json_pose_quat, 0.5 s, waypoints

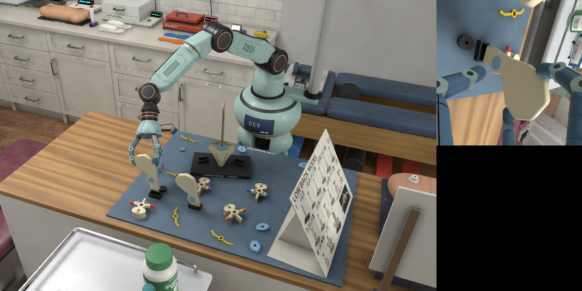R 712 -248 145, 64 28 -71, 76 -24 60, 76, tips 0 -43 145, 42 23 145, -42 23 145. Base. Camera 1754 383 1054, -78 -27 -57, -35 93 3
{"arm": {"position": [0.712, -0.248, 0.145], "rotation": [0.113, 0.698, 0.607, 0.363], "gripper": 0.076, "thumb": [0.000, -0.043, 0.145], "index": [0.042, 0.023, 0.145], "middle": [-0.042, 0.023, 0.145]}, "base": [0.000, 0.000, 0.000]}

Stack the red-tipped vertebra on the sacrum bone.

{"arm": {"position": [0.710, -0.287, 0.158], "rotation": [0.016, 0.866, 0.259, 0.427], "gripper": 0.061, "index": [0.018, 0.018, 0.140], "middle": [-0.017, 0.018, 0.140]}}
